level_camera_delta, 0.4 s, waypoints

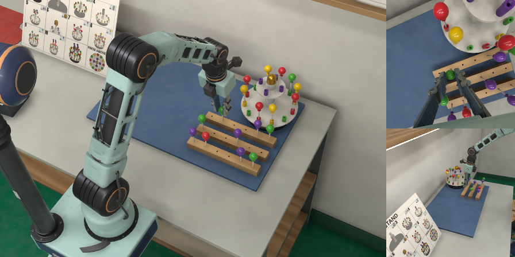R 18 1314 1115, 8 99 11, 81 0 -58, 24. Base. Camera 1421, -4 78 62, 100 6 0

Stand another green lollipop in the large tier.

R496454525500507500496
